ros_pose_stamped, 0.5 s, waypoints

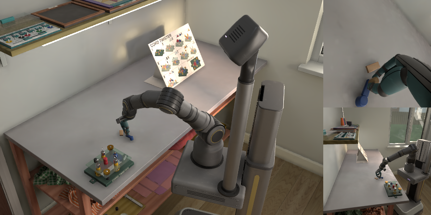R 483 -75 25, -20 11 -97, 75 -62 -23, 3, tips 13 28 104, 13 50 105, 6 37 59. Base. Camera -91 1171 1110, 25 -79 -57, -95 -30 0
pose: {position: {x: 0.4826, y: -0.0747, z: 0.0251}, orientation: {x: -0.899, y: -0.423, z: 0.069, w: 0.094}}
gripper: {position: 0.0031}
thumb: {thumb_x: 0.0127, thumb_y: 0.0279, thumb_z: 0.1041}
index: {index_x: 0.0131, index_y: 0.0502, index_z: 0.1050}
middle: {middle_x: 0.0056, middle_y: 0.0369, middle_z: 0.0590}
base: {forward: 0.0000, left: 0.0000, turn_left: 0.000}

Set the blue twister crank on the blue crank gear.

pose: {position: {x: 0.4815, y: -0.0455, z: 0.0593}, orientation: {x: -0.854, y: -0.510, z: 0.054, w: 0.088}}
gripper: {position: 0.0000}
thumb: {thumb_x: 0.0136, thumb_y: 0.0386, thumb_z: 0.1008}
index: {index_x: 0.0151, index_y: 0.0401, index_z: 0.1020}
middle: {middle_x: 0.0056, middle_y: 0.0370, middle_z: 0.0546}
base: {forward: 0.0000, left: -0.0001, turn_left: 0.000}
